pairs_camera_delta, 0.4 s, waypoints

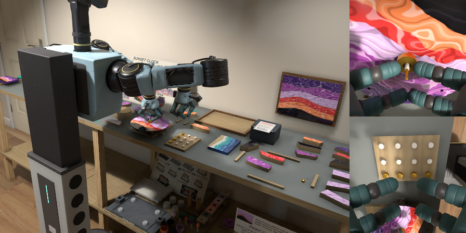R 36 9 1372, -4 92 38, -57 29 -77, 19, tips 19 -18 110, 19 17 109, -19 17 109, -19 -17 109. L -121 20 1545, 2 85 52, -95 -15 27, 12, tips 19 13 109, 19 -15 109, -19 -7 106, -19 7 106. Base. Camera 649, 4 -93 -38

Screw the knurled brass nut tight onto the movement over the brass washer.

R: position x=+0 y=+0 z=+0 rotation rx=-0.1 ry=+0.0 rz=+0.0 grip=-1 thumb thumb_x=+0 thumb_y=-1 thumb_z=+0 index index_x=+0 index_y=+1 index_z=+0 middle middle_x=+0 middle_y=+0 middle_z=+0 ring ring_x=+0 ring_y=+0 ring_z=+0 | L: position x=-6 y=+0 z=+2 rotation rx=+0.6 ry=-15.6 rz=-6.2 thumb thumb_x=+0 thumb_y=+1 thumb_z=+0 index index_x=+0 index_y=-1 index_z=+0 middle middle_x=+0 middle_y=-1 middle_z=+0 ring ring_x=+0 ring_y=+1 ring_z=+0 | base forward=+0 left=+0 turn_left=+0.0
